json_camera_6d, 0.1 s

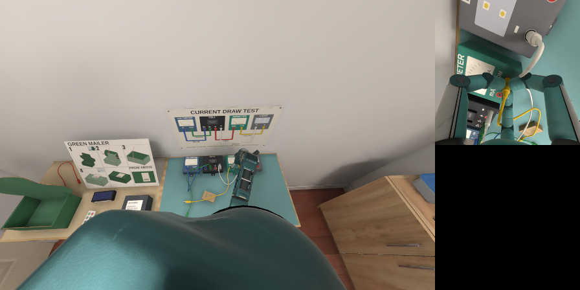R 130 134 889, -8 53 84, -9 84 -54, 8, tips 0 -13 136, 10 5 136, -11 6 136. Base. Head 31 54. Camera 847, 0 -58 -81
{"arm": {"position": [0.130, 0.134, 0.889], "rotation": [0.993, 0.120, 0.023, -0.089, 0.837, -0.539], "gripper": 0.008, "thumb": [0.000, -0.013, 0.136], "index": [0.010, 0.005, 0.136], "middle": [-0.011, 0.006, 0.136]}, "base": [0.000, 0.000, 0.000], "head": [0.549, 0.949]}

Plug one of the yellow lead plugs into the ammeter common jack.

{"arm": {"position": [0.129, 0.134, 0.889], "rotation": [0.993, 0.120, 0.023, -0.089, 0.838, -0.539], "gripper": 0.018, "thumb": [0.000, -0.017, 0.136], "index": [0.016, 0.010, 0.136], "middle": [-0.014, 0.008, 0.136]}, "base": [0.000, 0.000, 0.000], "head": [0.548, 0.949]}
